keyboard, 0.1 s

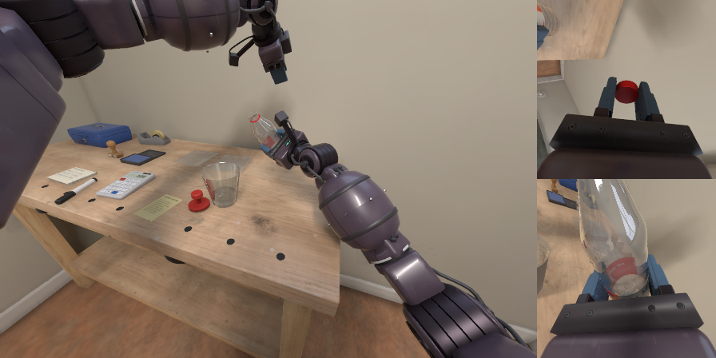R 13 181 530, -59 3 81, 62 -62 48, 55. L 33 2 612, 33 74 59, -3 -61 79, 31. Camera 338, 0 50 87, 100 0 0

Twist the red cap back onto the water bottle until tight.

R> d5 f1 s1 k2 j3 x6 L> d4 f4 s7 k3 q1 j1 x31
